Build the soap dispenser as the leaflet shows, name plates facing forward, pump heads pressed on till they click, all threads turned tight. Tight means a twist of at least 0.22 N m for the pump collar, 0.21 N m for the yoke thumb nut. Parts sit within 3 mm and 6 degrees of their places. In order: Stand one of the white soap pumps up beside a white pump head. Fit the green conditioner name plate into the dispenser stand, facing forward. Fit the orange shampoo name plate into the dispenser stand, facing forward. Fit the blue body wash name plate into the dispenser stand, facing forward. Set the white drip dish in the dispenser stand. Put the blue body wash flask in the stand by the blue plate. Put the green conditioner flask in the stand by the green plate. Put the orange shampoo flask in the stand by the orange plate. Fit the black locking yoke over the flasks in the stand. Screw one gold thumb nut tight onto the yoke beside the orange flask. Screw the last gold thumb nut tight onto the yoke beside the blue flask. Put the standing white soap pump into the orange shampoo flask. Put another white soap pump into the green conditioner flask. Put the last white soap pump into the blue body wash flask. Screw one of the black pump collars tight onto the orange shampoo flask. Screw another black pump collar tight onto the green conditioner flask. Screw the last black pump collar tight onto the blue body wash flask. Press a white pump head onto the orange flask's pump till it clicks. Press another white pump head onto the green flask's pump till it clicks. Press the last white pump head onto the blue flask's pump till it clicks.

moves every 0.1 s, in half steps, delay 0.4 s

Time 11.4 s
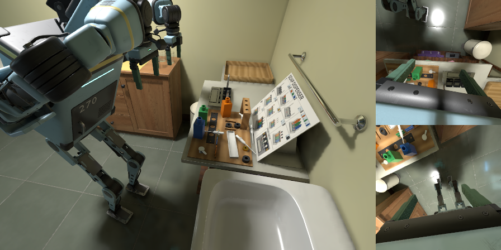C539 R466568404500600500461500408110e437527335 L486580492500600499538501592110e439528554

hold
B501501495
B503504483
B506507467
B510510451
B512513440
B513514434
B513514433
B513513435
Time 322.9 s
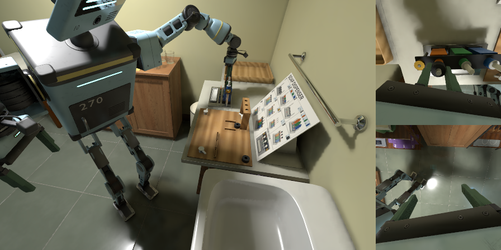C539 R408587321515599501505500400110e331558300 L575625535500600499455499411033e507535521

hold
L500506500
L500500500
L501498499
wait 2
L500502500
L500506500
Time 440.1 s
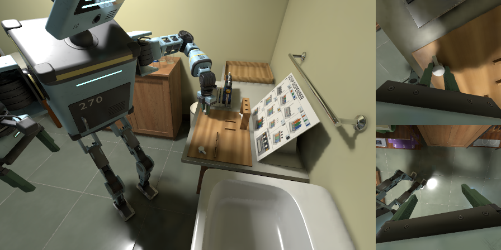C539 R408586321515599501505500400110e331558300 L531653470501600501560500420026e499567534

L504474507
L509454514
L521432531500490500500
L534420549501476501500e460508525
L545426565501456501500e459514522
L553434578500438500500e466510518
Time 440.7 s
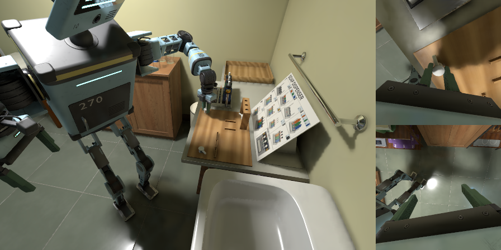C539 R408586321515599501505500400110e331558300 L532647472501600500560500420026e496567536

L557442585501426499500e475506512
L559444589501420499500e486506506
L561444589500418500500e496504502
L560448588500418500500e504500498
L560444588501418499500e514494494
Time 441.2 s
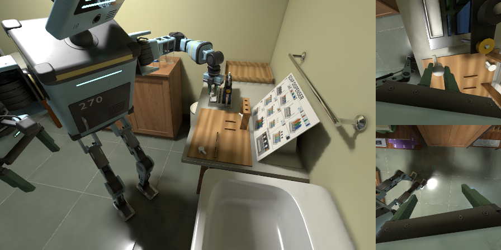C539 R408587321515599501505500400110e331558300 L544628490500600500589500455026e486570542

L559444589503420500500e525494488
L560446588500422500500
L560452585501422499500
L551476577503436500500
L543502565503454500500
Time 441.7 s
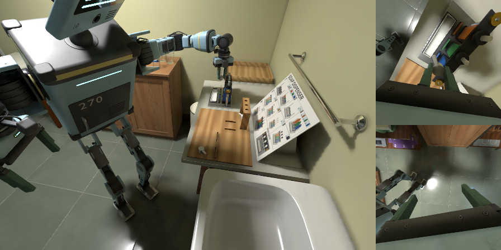C539 R408586321515599501505500400110e331558300 L560612514500600500595500530026e488569541

L534530549501474499500
L523546533501490499500
L515538519
L509522508
L503508503
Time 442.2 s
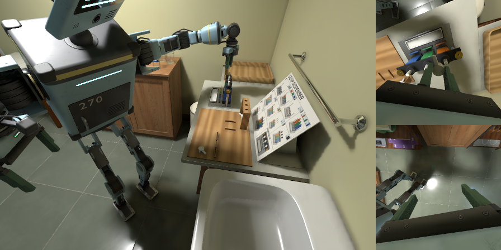C539 R408586321515599501505500400110e331558300 L573609533499600499567501574026e496566536

hold
hold
hold
hold
L501502499
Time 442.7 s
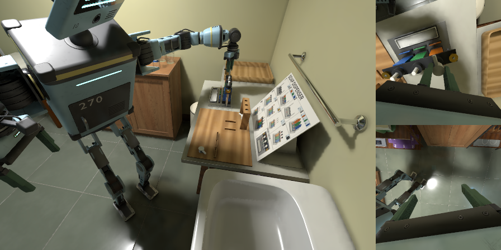C539 R408586321515599501505500400110e331558300 L575614536500600500567501574026e497566536

L503504497500498500500
L504504496
L504506496
L504508496
L500500500
L503500500
L503502500
hold
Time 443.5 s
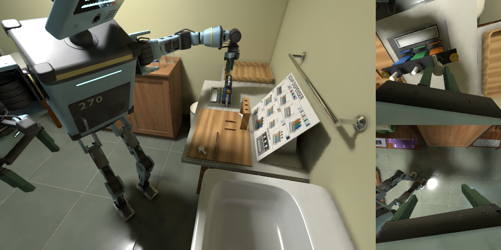C539 R408586321515599501505500400110e331558300 L575615535500600500566500575026e498565535

hold
hold
hold
L501498499500498500500
hold
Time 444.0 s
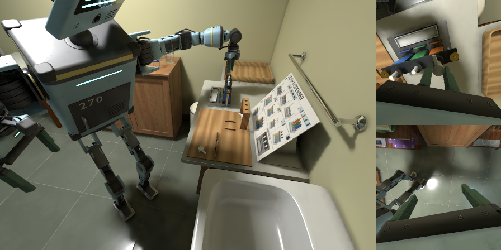C539 R408587321515599501505500400110e331558300 L576615535500600500566501575026e498565535

L501500499499498499500
L500504500
L500506500500500500500
L501506499
L500506500
L501508501
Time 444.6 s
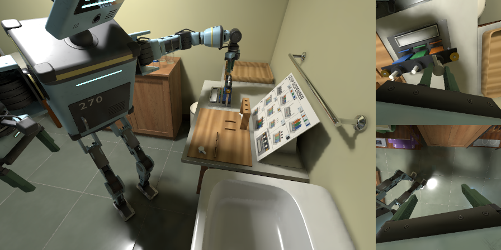C539 R408586321515599501505500400110e331558300 L576615535500600499565501576026e498565535

hold
L500500500
hold
hold
hold
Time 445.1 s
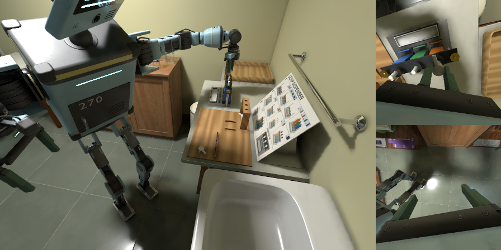C539 R408587321515599501505500400110e331558300 L576616535500600499565501576026e498565535

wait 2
L503506500
L501510499
L500516500
L501522501
L501526501
L501530501
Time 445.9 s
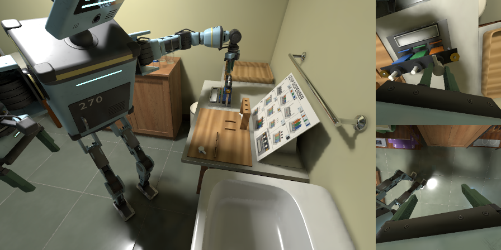C539 R408586321515599501505500400110e331558300 L576616535500600499565501576026e498565535

L501534501
L501530501
L501532501
L501530501
L501526501
